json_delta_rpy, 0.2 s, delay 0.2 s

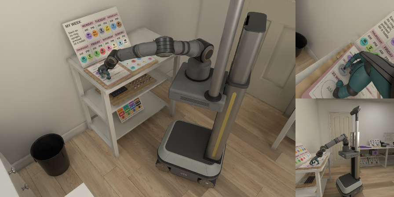R 598 168 23, 0 0 -100, 95 -31 0, 25, tips 13 13 91, 14 64 92, 5 37 57. Base. Camera -86 1085 877, 29 -67 -68, -92 -39 -1

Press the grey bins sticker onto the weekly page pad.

{"arm": {"position": {"x": 0.7, "y": 0.7, "z": -0.6}, "thumb": {"thumb_x": -0.1, "thumb_y": 0.9, "thumb_z": 0.3}}}
